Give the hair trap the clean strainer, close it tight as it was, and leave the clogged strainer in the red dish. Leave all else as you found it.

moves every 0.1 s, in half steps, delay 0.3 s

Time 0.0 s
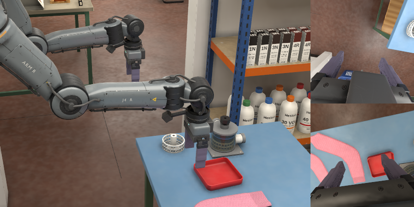C529 R534703540500600500476500597094e449639513 L482699660500600500524500403094e398651627

hold
B501500504
B503499513
B507498525
B511496537
B514495549
B516495558
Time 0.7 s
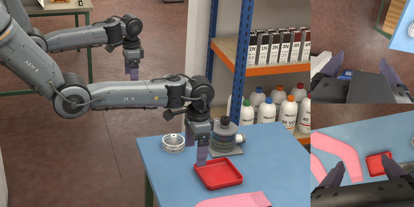C529 R536703544500600500473500596094e450639514 L480699663500600500527500404094e398651628

B518495565
B519495571
B521494575
B521494576
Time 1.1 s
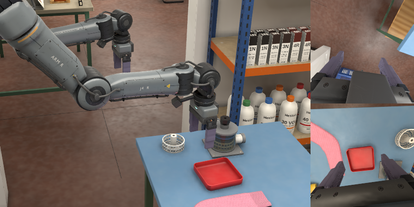C529 R542703573500600500456500590094e464639529 L466699680500600500544500410094e391651630

B521494575
B520495571
B518495566
B516495559
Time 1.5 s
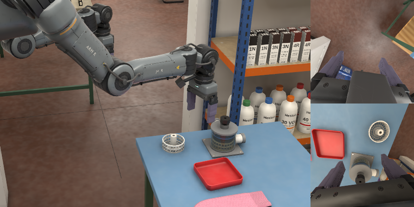C529 R544703606500600500439500579094e474639545 L448699695500600500561500421094e385651631

B514496550
B511497540
B507498528
B504499515
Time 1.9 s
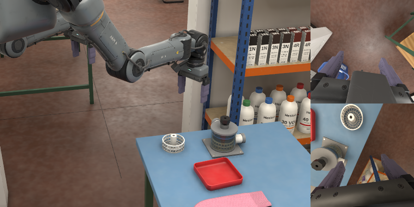C529 R538703638500600500425500566094e482639565 L427699707500600500575500434094e377651632

hold
hold
hold
hold
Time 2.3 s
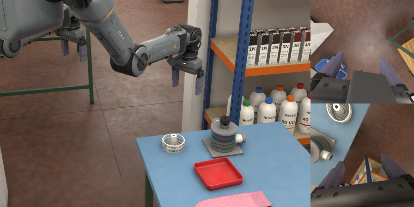C529 R534703649500600500420500560094e484639574 L418699710500600500580500440094e374651631

hold
R509484488500540500500
R519468475500580500500
R526462468500598500500
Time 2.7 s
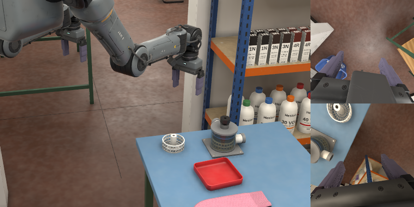C529 R535703649500600500420500560094e484639574 L418699710500600500580500440094e374651631

R528464464500604500500
R529466463500608500500
R531470461498608501500
R532472460498606501500
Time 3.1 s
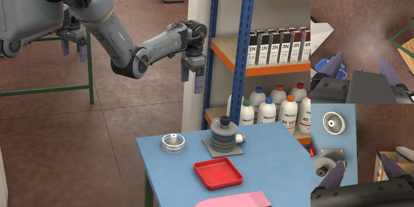C529 R539697643500600500468500595094e485640572 L418699710500600500580500440094e374651631

R533474457500606500500
R532480456499606498500
R534484456498606501500
R534486456500608500500
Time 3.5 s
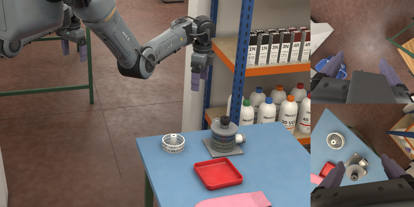C529 R547689633500600501556500583094e492639569 L418699710500600500580500440094e374651631

R536488455500608500500e530494477
R535494453498606501500e522500473
R536496452498606501500e518500474
R536498452500608500500e515502476
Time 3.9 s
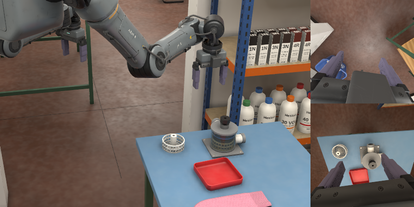C529 R554686624500600501599500516094e499637565 L418699710500600500580500440094e374651631

R536500455500606500500e513502477
R531500459500598500500e511502481
R528500464499584498500e511500484
R516500478499550498500e506498491
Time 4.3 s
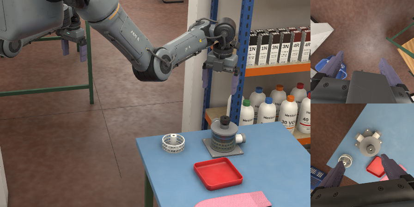C529 R561686615500600500585500447094e502637560 L418699710500600500580500440094e374650631

R505500494500516500500e500500497
hold
hold
R500502500
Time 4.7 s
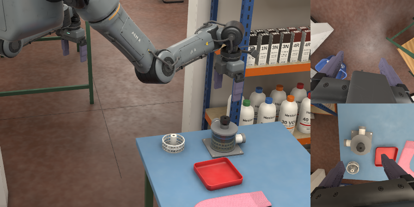C529 R566685608500600500549500413094e504637557 L418699710500600500580500440094e374650631

R500510500e500510500 L500510500e500510500
R498526501e502526499 L500526500e500526500
R497540500e500538500 L499542498e500540500
R500550500e496542505 L499550498e500542500
R500550500e495542506 L500548500e502542499
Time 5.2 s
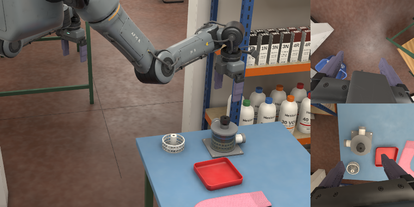C529 R566687609500600500549500413094e503640557 L418701710500600500580500440094e374653631

R500544500e497542502 L501544502e502540499
R502540499e500540500 L500540500e500540500
R502536499e503540498 L500536500e498540501
R500524500e508536491 L500524500e498538501
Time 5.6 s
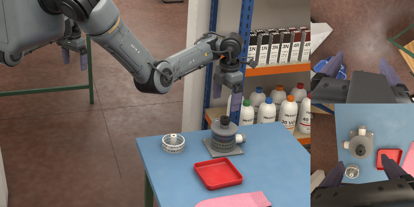C529 R566697609500600500549500413094e503647558 L418710710500600500580500440094e374660631

Re507520492
hold
hold
hold
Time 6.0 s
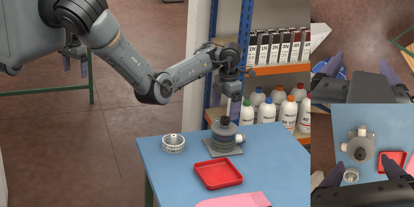C529 R566704608500600500549500413094e504656557 L418718710500600500580500440094e374670631

hold
R506516508500490500460
R509532516500480500460
R504540512500484500460
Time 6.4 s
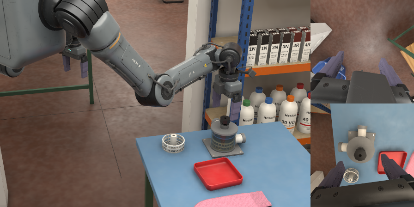C529 R566704608500600500549500413094e504656557 L418718710500600500580500440094e374669631

R501542504500492500500
R500536500500496500463
R500526500
hold
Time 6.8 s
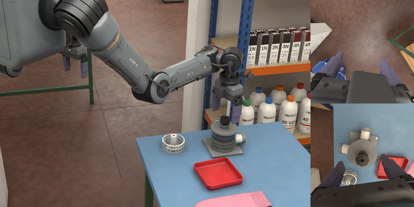C529 R567710611500600500557500418087e501656563 L418718710500600500580500440094e374669631

R500504500
hold
R500500500500500500460
R500500500500500500460
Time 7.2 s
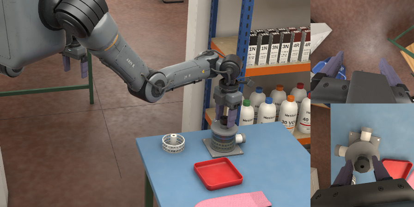C529 R567716610500600500559500419050e498656566 L418718710500600500580500440094e374669631

R500500500500500500464
hold
hold
hold
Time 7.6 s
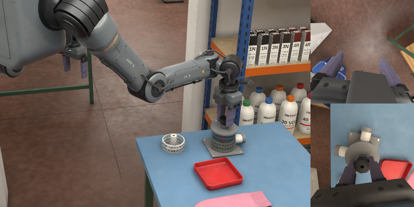C529 R567716610500600500559500419034e498656566 L418718710500600500580500440094e374669631

R500500500500476500500
R500500500500448500500
R500500500500422500500
R500500500500400500500
R500500500500392500500
R500500500500390500500
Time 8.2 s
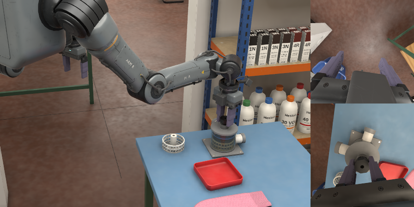C529 R567716610500600500578500437034e497658564 L418718710500600500580500440094e374669631

R500500500500390500500
R500500500500390500500
R500500500500390500500
R500500500500392500500
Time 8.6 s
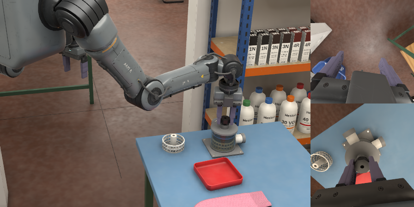C529 R567716610500600500600500504034e495660560 L418718710500600500580500440094e374669631

R498500501500392500500
R498500501500390500500
R498500501500390500500
R500500500500390500500
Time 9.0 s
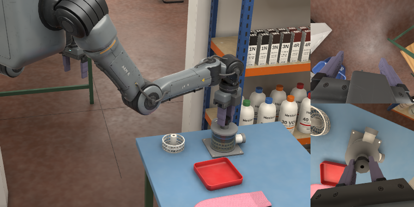C529 R567716610500600500564500576034e494662558 L418718710500600500580500440094e374669631

R500500500500390500500
R500500500500390500500
R500500500500390500500
R500500500500392500500
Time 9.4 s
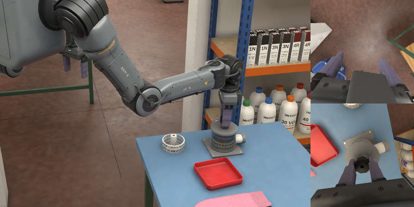C529 R567716610500600500486500599034e494662557 L419718710500600500580500440094e374669631

R500500500500392500500e521486504
R500500500500390500500
R500500500500390500500
R500500500500390500500
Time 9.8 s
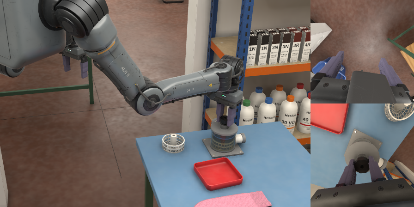C529 R567715610500600500417500556034e496661557 L419718710500600500580500440094e374669631

R500500500500390500500
R500500500500390500500
R500500500500392500500
R500500500500392500500e516490501
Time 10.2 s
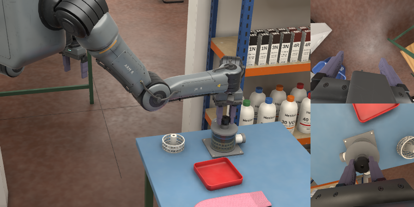C529 R567715610500600500406500466034e503656558 L419718710500600500580500440094e374669631

R500500500500390500500e503498500
R500500500500390500500e501498502
R500500500500390500500e500500500
R500500500500394500500e496502501
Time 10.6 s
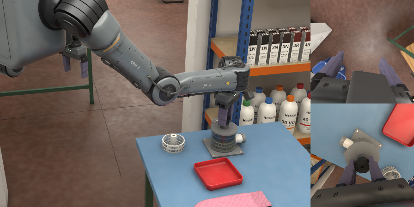C529 R567715610500600500452500412034e507653558 L419718710500600500580500440094e374669631

R500500500500412500500e498500501
R500500500500436500513e500502500
R500500500500466500500
R500500500500488500500
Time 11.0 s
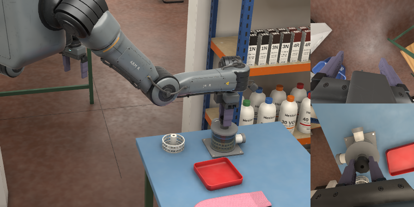C529 R567715610500600500532500405034e507653558 L418718710500600500580500440094e374669631

hold
hold
hold
R500500500500504500500
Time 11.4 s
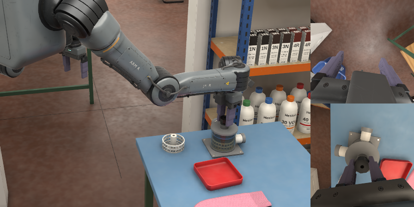C529 R567715610500600500559500419034e507653558 L418718710500600500580500440094e374669631

R500500500500524500500
R500500500500550500500
R498500501500578500500
R498500501500600500500
